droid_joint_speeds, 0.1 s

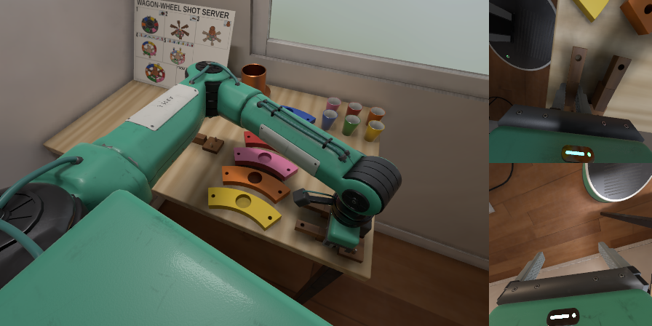R joints 30 117 -29 131 -70 78 -154, 337 -471 968, 0 0 -100, 0 100 0, 110. L joints 82 16 -93 121 81 -89 25, 384 -23 819, 0 0 -100, 98 18 0, 19. Torso joints 531. Base. Head 32 50. Camera 119 38 1317, 54 33 -77, 52 -85 0

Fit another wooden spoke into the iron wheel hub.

[0.00, 0.00, 0.00, 0.00, 0.00, 0.00, 0.00, 0.00, 0.13, 0.03, 0.16, 0.08, 0.20, -0.11, 0.02, 1.00, 0.000, 0.000, 0.000, 0.00, 0.00, 0.00]
